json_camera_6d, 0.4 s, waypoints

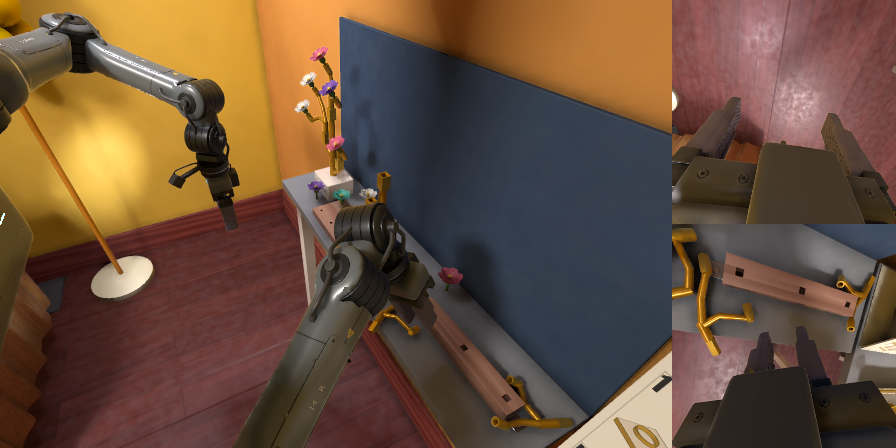R 140 155 599, 48 70 53, 69 8 -72, 28. L -276 -27 903, 3 77 64, 43 57 -70, 94. Base. Camera 616, -3 -77 -64
{"right": {"position": [0.140, 0.155, 0.599], "rotation": [0.548, -0.709, 0.444, 0.686, 0.078, -0.723], "gripper": 0.028}, "left": {"position": [-0.276, -0.027, 0.903], "rotation": [0.902, -0.291, 0.318, 0.431, 0.565, -0.704], "gripper": 0.094}, "base": [0.000, 0.000, 0.000]}

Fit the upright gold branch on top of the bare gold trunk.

{"right": {"position": [0.182, 0.171, 0.571], "rotation": [0.237, -0.688, 0.686, 0.738, -0.331, -0.588], "gripper": 0.028}, "left": {"position": [-0.276, -0.027, 0.904], "rotation": [0.902, -0.291, 0.318, 0.431, 0.566, -0.703], "gripper": 0.094}, "base": [0.000, 0.000, 0.000]}
